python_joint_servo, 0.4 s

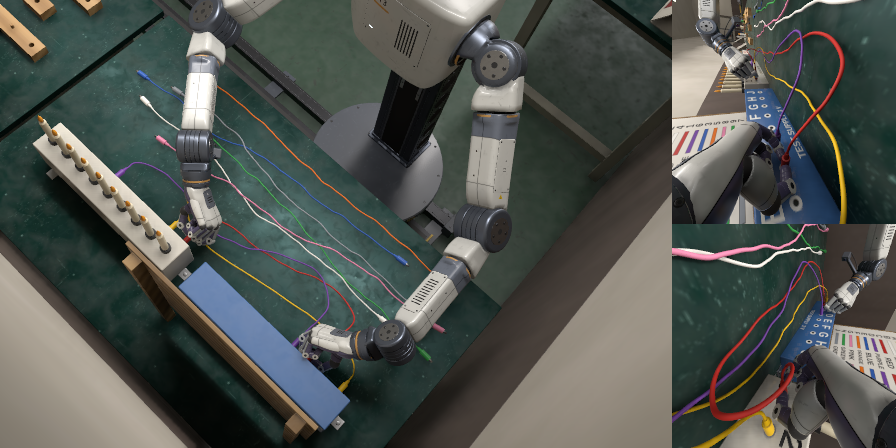R joints 54 24 -61 75 61 -39 -74, 713 -55 47, 75 -3 -66, -6 99 -12, 1, tips 18 35 107, 19 57 108, 7 45 63, -10 43 56, -22 42 51. L joints 45 36 -26 55 92 -59 -125, 728 331 48, 74 -4 -67, 5 100 0, 1, tips 19 -36 106, 20 -58 108, 7 -45 62, -10 -43 55, -22 -42 51. Torso joints 636. Base. Camera 933 434 1490, -31 -18 -93, -68 73 9
right.servo_j([0.951, 0.425, -1.073, 1.302, 1.062, -0.677, -1.296])
right.gripper.move(0.001)
right.move_thumb(0.018, 0.035, 0.107)
right.move_index(0.019, 0.057, 0.108)
right.move_middle(0.007, 0.045, 0.063)
right.move_ring(-0.010, 0.043, 0.056)
right.move_little(-0.022, 0.042, 0.051)
left.servo_j([0.783, 0.625, -0.459, 0.968, 1.613, -1.031, -2.185])
left.gripper.move(0.001)
left.move_thumb(0.019, -0.036, 0.106)
left.move_index(0.020, -0.058, 0.108)
left.move_middle(0.007, -0.045, 0.062)
left.move_ring(-0.010, -0.043, 0.055)
left.move_little(-0.022, -0.042, 0.051)
torso.move(0.636)
base.move(0.000, 0.000, 0.000)

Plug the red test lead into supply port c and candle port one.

right.servo_j([0.957, 0.420, -1.072, 1.282, 1.078, -0.675, -1.314])
right.gripper.move(0.000)
right.move_thumb(0.020, 0.053, 0.096)
right.move_index(0.022, 0.041, 0.097)
right.move_middle(0.007, 0.044, 0.063)
right.move_ring(-0.010, 0.044, 0.056)
right.move_little(-0.021, 0.041, 0.051)
left.servo_j([0.793, 0.617, -0.461, 0.947, 1.613, -1.032, -2.194])
left.gripper.move(0.000)
left.move_thumb(0.021, -0.053, 0.096)
left.move_index(0.022, -0.041, 0.097)
left.move_middle(0.007, -0.045, 0.063)
left.move_ring(-0.010, -0.044, 0.055)
left.move_little(-0.021, -0.041, 0.052)
